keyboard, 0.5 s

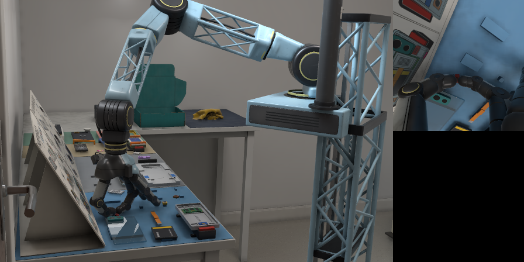R -206 526 1349, 1 100 1, 71 -1 71, 1, tips 0 -16 159, 30 125 157, 0 9 161, -30 123 159. Base. Camera 1336, 1 21 98, 100 -3 0

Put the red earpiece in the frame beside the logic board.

> r11 x1 thumb 0 5 -2 index 0 -14 11 middle 0 -6 -4 ring 0 -14 12
